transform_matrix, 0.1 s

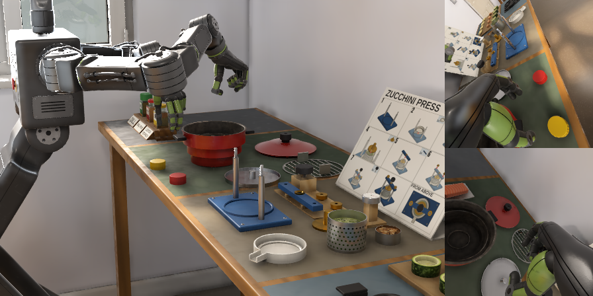R 499 -195 234, 0 1 -100, 92 38 0, 30, tips 16 16 107, 16 78 107, 6 43 75, -10 40 66, -21 39 59. L 348 -80 138, 1 1 -100, -27 96 1, 67, tips 16 -6 124, 24 -88 125, 6 -88 125, -10 -40 66, -22 -39 60. Base. Camera -197 -1999 611, 34 90 -27, 94 -35 -1
right matrix: -0.384 0.923 0.000 0.499 0.923 0.384 0.006 -0.195 0.005 0.002 -1.000 0.234; gripper: 0.030; thumb: 0.016 0.016 0.107; index: 0.016 0.078 0.107; middle: 0.006 0.043 0.075; ring: -0.010 0.040 0.066; little: -0.021 0.039 0.059
left matrix: -0.962 -0.272 0.006 0.348 -0.272 0.962 0.008 -0.080 -0.008 0.005 -1.000 0.138; gripper: 0.067; thumb: 0.016 -0.006 0.124; index: 0.024 -0.088 0.125; middle: 0.006 -0.088 0.125; ring: -0.010 -0.040 0.066; little: -0.022 -0.039 0.060
base: 0.000 0.000 0.000

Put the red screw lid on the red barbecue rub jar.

right matrix: -0.384 0.923 -0.001 0.499 0.923 0.384 0.005 -0.195 0.005 0.001 -1.000 0.234; thumb: 0.016 0.015 0.107; ring: -0.010 0.040 0.065; little: -0.022 0.039 0.058
left matrix: -0.880 -0.474 0.012 0.342 -0.474 0.880 0.008 -0.133 -0.014 0.001 -1.000 0.110; index: 0.023 -0.088 0.125; ring: -0.010 -0.040 0.065; little: -0.021 -0.039 0.060
